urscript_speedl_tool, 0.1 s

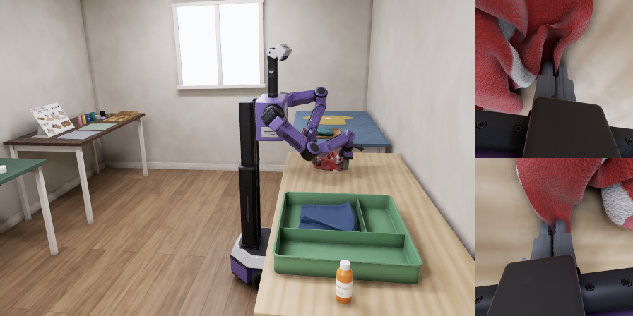R 657 813 2332, -1 99 13, -7 -13 99, 7. L 487 817 2462, 15 99 1, -99 15 -4, 5. Base. Camera 831, -1 30 95, 100 4 0

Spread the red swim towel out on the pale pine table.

speedl(in_tool([0.004, -0.001, -0.018, 0.00, 0.00, 0.00]), a=5) # right
rq_move(236) # right
speedl(in_tool([0.006, -0.002, -0.020, 0.00, 0.00, 0.00]), a=5) # left
rq_move(255) # left
set_base([0.000, 0.000, 0.00])
